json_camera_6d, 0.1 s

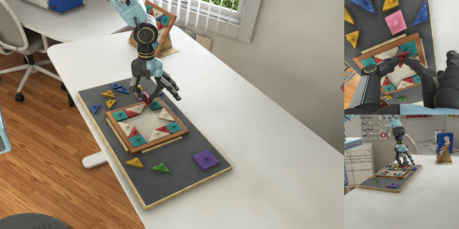R -94 -74 1186, -2 75 66, 99 -7 11, 9, tips 0 -18 176, 30 115 164, 0 14 179, -30 114 165. Base. Camera 822, 8 -75 -65
{"arm": {"position": [-0.094, -0.074, 1.186], "rotation": [-0.129, -0.658, 0.741, 0.991, -0.070, 0.110], "gripper": 0.009, "thumb": [0.000, -0.018, 0.176], "index": [0.030, 0.115, 0.164], "middle": [0.000, 0.014, 0.179], "ring": [-0.030, 0.114, 0.165]}, "base": [0.000, 0.000, 0.000]}

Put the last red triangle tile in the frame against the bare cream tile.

{"arm": {"position": [-0.065, -0.054, 1.178], "rotation": [-0.146, -0.659, 0.738, 0.989, -0.088, 0.117], "gripper": 0.000, "thumb": [0.000, -0.015, 0.174], "index": [0.030, 0.110, 0.168], "middle": [0.000, 0.009, 0.177], "ring": [-0.030, 0.111, 0.168]}, "base": [0.000, 0.000, 0.000]}
